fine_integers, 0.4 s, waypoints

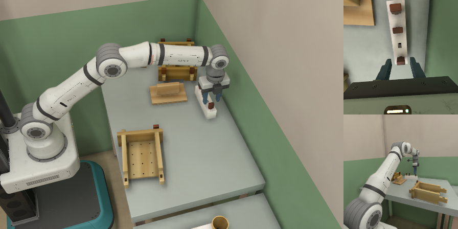R 732 -97 89, 0 0 -100, 100 -3 0, 44. Base. Camera 250 -961 1152, 22 60 -77, 95 -31 3
73169,-9686,8943,22588,21826,51,4398,0,0,0

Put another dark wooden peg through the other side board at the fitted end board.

73185,-9693,6366,22605,21785,33,3398,-4,0,0
